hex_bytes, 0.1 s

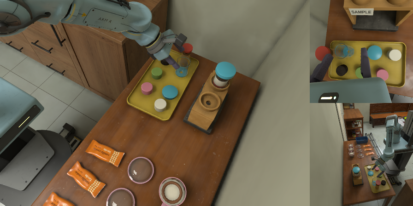R 85 537 457, 67 71 -20, -26 -3 -96, 72. Camera 661, 2 87 50, 100 -3 0

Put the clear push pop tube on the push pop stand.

8067F88078168037E7272
